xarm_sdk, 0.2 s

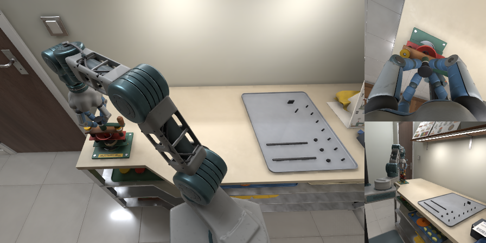R 463 467 205, 0 0 -100, -38 -93 0, 29, tips 0 -24 157, 24 0 157, 0 24 157, -24 0 156. Base. Head -3 52. Camera 16 160 733, 62 -3 -78, -5 -100 0
arm.set_servo_cartesian([463.1, 467.0, 205.1, -179.9, 0.2, -22.2])
arm.set_gripper_position(155)
arm.move_thumb(0.0, -24.2, 156.7)
arm.move_index(24.0, 0.0, 156.7)
arm.move_middle(0.0, 24.0, 157.1)
arm.move_ring(-24.4, 0.0, 156.2)
base.move(0.0, 0.0, 0.0)
head.move(-2.9, 51.5)

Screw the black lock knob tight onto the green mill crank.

arm.set_servo_cartesian([463.1, 466.5, 205.2, -179.9, 0.2, -22.7])
arm.set_gripper_position(80)
arm.move_thumb(0.0, -21.3, 155.7)
arm.move_index(20.0, 0.0, 154.7)
arm.move_middle(0.0, 19.1, 155.1)
arm.move_ring(-20.4, 0.0, 154.1)
head.move(-2.8, 51.5)
